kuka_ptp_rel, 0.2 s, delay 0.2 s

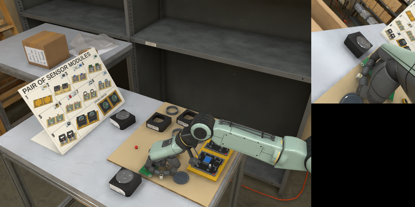R joints 0 11 88 5 -61 -8, 665 33 18, 3 1 -100, 99 12 3, 0, tips 22 43 128, 25 68 131, 8 53 78, -13 50 70. Torso joints 832. Base. Camera 416 696 829, 30 -76 -58, -94 -34 -3

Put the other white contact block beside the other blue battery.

PTP_REL {A1 0.98, A2 -3.20, A3 7.11, A4 -1.55, A5 -3.64, A6 2.56}
GRIP(0.3)
SET_ring({ring_x 0.0, ring_y 0.8, ring_z -1.1})
